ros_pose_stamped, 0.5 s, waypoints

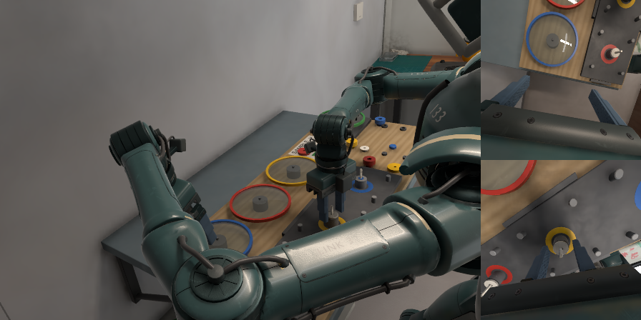R 327 -6 919, 0 0 -100, -30 -95 0, 43. L 482 296 1031, 0 -28 -96, -100 0 0, 110. Base. Camera 17 674 1478, 56 -68 -48, -81 -58 -12
right_pose: {position: {x: 0.3271, y: -0.0058, z: 0.9186}, orientation: {x: 0.988, y: -0.153, z: 0.001, w: 0.002}}
right_gripper: {position: 0.0430}
left_pose: {position: {x: 0.4822, y: 0.2955, z: 1.0315}, orientation: {x: 0.700, y: -0.700, z: 0.098, w: 0.102}}
left_gripper: {position: 0.1100}
base: {forward: 0.0000, left: 0.0000, turn_left: 0.000}

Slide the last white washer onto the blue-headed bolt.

right_pose: {position: {x: 0.3301, y: -0.0243, z: 0.9637}, orientation: {x: 0.988, y: -0.153, z: 0.001, w: 0.002}}
left_pose: {position: {x: 0.4822, y: 0.2957, z: 1.0312}, orientation: {x: 0.700, y: -0.700, z: 0.098, w: 0.102}}
base: {forward: -0.0001, left: -0.0001, turn_left: 0.000}
